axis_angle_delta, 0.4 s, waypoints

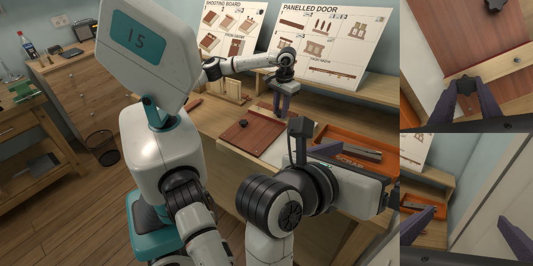R 375 -405 1238, 95 13 -29, 22 -92 33, 128. L 578 107 936, 0 0 -100, -18 98 0, 35. Base. Camera 31 -559 1562, 19 74 -65, 93 -35 -13

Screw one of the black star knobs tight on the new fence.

right position: 0.0 0.0 0.0
left position: -0.1 -0.2 0.0; rotation: 0.00 0.00 -1.00 23.2; gripper: 4.6
base: 0.0 0.0 0.0
